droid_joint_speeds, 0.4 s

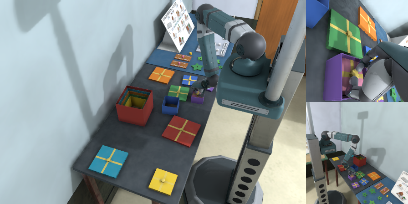R joints 43 85 124 -68 -18, 297 -217 44, -9 -18 -98, 88 -48 1, 7, tips 19 31 106, 18 62 108, 6 44 63. Torso joints 905. Base. Camera 55 996 1213, 30 -64 -71, -92 -38 -4

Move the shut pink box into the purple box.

[0.00, -0.04, 0.04, 0.00, 0.00, 0.86, -0.003, -0.007, 0.000, -0.002, 0.010, -0.002, 0.000, -0.001, 0.010, 0.000, 0.000, 0.000, 0.000]
